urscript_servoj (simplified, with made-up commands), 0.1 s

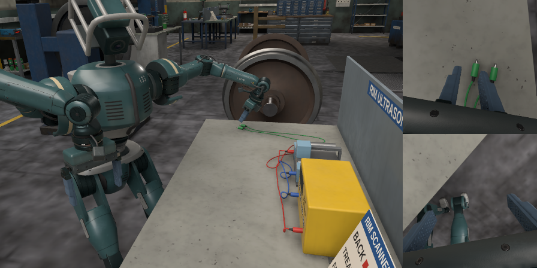R joints -29 128 31 117 -62 72 -137, 388 -284 203, 0 0 -100, 0 -100 0, 110. L joints 83 111 -102 80 -91 100 -15, 91 665 66, -45 -15 -88, -30 95 -1, 27. Torso joints 355. Base. Camera 1073 -591 633, -66 65 -38, 71 71 -2
right: servoj([-0.5137, 2.2425, 0.5352, 2.0473, -1.0800, 1.2495, -2.3996])
right: rq_move(0)
left: servoj([1.4476, 1.9457, -1.7759, 1.3963, -1.5887, 1.7460, -0.2602])
left: rq_move(192)
set_torso([0.355])
set_base([0.000, 0.000, 0.0000])

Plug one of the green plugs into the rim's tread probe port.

left: servoj([1.4399, 1.9471, -1.8045, 1.3635, -1.5886, 1.7083, -0.2930])
